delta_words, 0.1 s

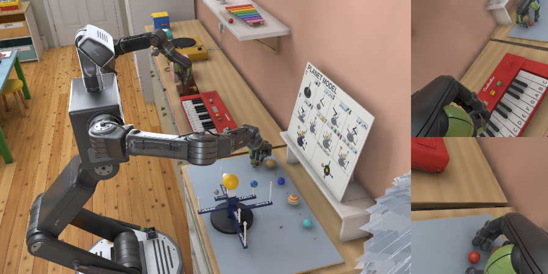R 156 994 1333, 0 100 0, 53 0 85, 32, tips 14 24 124, 24 70 125, 6 71 125, -10 40 66, -21 39 59. L -141 787 1691, 0 100 0, -98 0 20, 0, tips 15 -43 124, 24 -51 125, 5 -51 125, -10 -41 61, -22 -40 55. Base. Camera 1802, -3 54 84, 100 5 0

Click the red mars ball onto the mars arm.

R right 0 close 6t501506500i500495500m500496501l500500500 L right 0 tipaway 0 open 1t500497499i500502500m501502499r500500500l501500499
